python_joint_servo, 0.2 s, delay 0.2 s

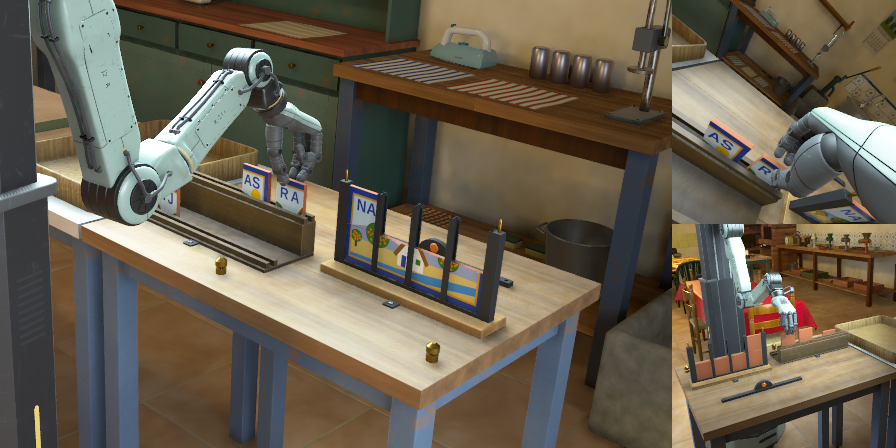R joints 5 9 114 -8 -84 6, 620 -55 160, 3 -6 -100, 97 -23 4, 16, tips 19 38 148, 31 74 150, 8 73 150, -13 48 80. Torso joints 711. Base. Camera -867 -949 718, 83 44 -35, 49 -87 7
arm.servo_j([0.081, 0.163, 1.983, -0.132, -1.468, 0.100])
arm.gripper.move(0.016)
arm.move_thumb(0.019, 0.038, 0.148)
arm.move_index(0.031, 0.074, 0.150)
arm.move_middle(0.008, 0.073, 0.150)
arm.move_ring(-0.013, 0.048, 0.080)
torso.move(0.711)
base.move(0.000, 0.000, 0.000)

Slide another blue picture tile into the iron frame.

arm.servo_j([0.081, 0.147, 1.959, -0.132, -1.424, 0.106])
arm.gripper.move(0.005)
arm.move_thumb(0.020, 0.042, 0.148)
arm.move_index(0.031, 0.067, 0.150)
arm.move_middle(0.008, 0.065, 0.150)
